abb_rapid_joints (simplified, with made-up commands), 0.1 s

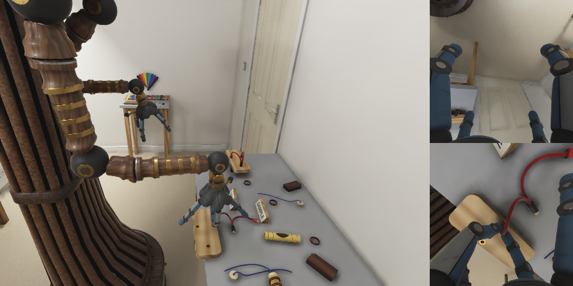R joints 12 -2 -14 94 0 -92 90, 526 -223 49, 1 0 -100, 3 -100 0, 5, tips 0 -11 179, 137 0 165, 0 13 179, -134 0 167. L joints -8 -51 21 140 2 -76 -32, 238 425 189, 23 25 -94, -87 48 -8, 195, tips 0 110 179, 110 0 179, 0 -110 179, -110 0 179. Torso joints 604. Base. Camera 380 -902 757, 16 88 -45, 99 -15 6
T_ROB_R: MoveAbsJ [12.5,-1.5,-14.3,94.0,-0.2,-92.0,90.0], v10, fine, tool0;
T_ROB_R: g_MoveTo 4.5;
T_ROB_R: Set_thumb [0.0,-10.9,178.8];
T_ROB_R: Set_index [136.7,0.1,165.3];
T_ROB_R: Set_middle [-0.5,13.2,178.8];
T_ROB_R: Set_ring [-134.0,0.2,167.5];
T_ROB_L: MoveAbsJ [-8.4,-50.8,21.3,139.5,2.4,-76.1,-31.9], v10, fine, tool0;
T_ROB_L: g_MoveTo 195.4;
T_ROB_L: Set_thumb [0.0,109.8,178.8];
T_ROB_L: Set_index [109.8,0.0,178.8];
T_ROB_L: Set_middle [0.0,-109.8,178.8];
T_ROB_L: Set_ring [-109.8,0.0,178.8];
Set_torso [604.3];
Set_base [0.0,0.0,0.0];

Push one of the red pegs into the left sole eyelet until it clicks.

T_ROB_R: MoveAbsJ [12.4,-1.6,-14.2,94.3,-0.2,-92.4,90.0], v20, fine, tool0;
T_ROB_R: g_MoveTo 11.0;
T_ROB_R: Set_thumb [0.0,-17.0,178.2];
T_ROB_R: Set_index [144.2,0.1,159.3];
T_ROB_R: Set_middle [-0.5,16.7,178.2];
T_ROB_R: Set_ring [-144.6,0.2,158.6];
T_ROB_L: MoveAbsJ [-8.4,-50.8,21.4,139.7,2.5,-76.3,-31.9], v10, fine, tool0;
T_ROB_L: Set_middle [0.0,-109.9,178.8];
Set_base [0.1,-0.2,0.0];
